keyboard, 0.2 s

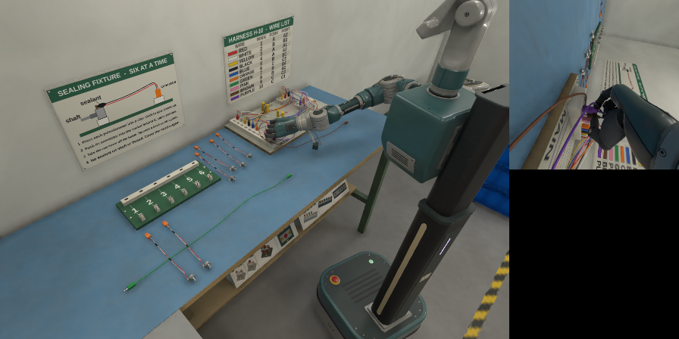R 52 748 1115, -64 46 61, -74 -16 -66, 0, tips 15 36 106, 20 55 109, 7 45 63, -10 43 56, -22 42 51. Base. Camera 1608, -1 65 76, 100 1 0

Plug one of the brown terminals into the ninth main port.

> thumb 1 5 -4 index 1 -5 -5
